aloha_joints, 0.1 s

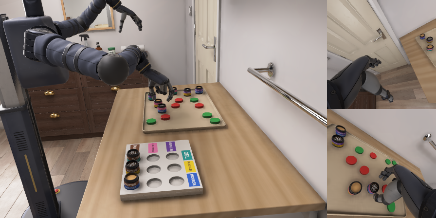R joints 73 52 -85 123 -139 95 -80, 500 -228 71, 0 0 -100, 86 -51 0, 50, tips 15 14 124, 24 79 125, 6 79 125, -10 41 66, -22 39 59. L joints 91 61 -56 117 75 -98 50, 495 268 320, 0 0 -100, -100 0 0, 96, tips 15 12 123, 21 -106 124, 4 -106 125, -13 -107 122, -28 -104 102. Torso joints 681. Base. Camera 183 -1261 467, 28 88 -38, 95 -32 -6
[1.582, 1.065, -0.979, 2.040, 1.317, -1.717, 0.867, 1.00, 0.015, 0.012, 0.123, 0.021, -0.106, 0.124, 0.004, -0.106, 0.125, -0.013, -0.107, 0.122, -0.028, -0.104, 0.102, 1.282, 0.908, -1.490, 2.140, -2.431, 1.662, -1.401, 0.52, 0.015, 0.014, 0.124, 0.024, 0.079, 0.125, 0.006, 0.079, 0.125, -0.010, 0.041, 0.066, -0.022, 0.039, 0.059, 0.681, 0.000, 0.000, 0.000]

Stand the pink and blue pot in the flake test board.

[1.582, 1.064, -0.979, 2.040, 1.317, -1.718, 0.867, 1.00, 0.015, 0.012, 0.123, 0.021, -0.106, 0.124, 0.004, -0.106, 0.125, -0.013, -0.107, 0.122, -0.028, -0.104, 0.102, 1.274, 0.910, -1.494, 2.138, -2.442, 1.654, -1.397, 0.52, 0.015, 0.014, 0.124, 0.024, 0.079, 0.125, 0.006, 0.079, 0.125, -0.010, 0.041, 0.065, -0.021, 0.039, 0.059, 0.681, 0.000, 0.000, 0.000]
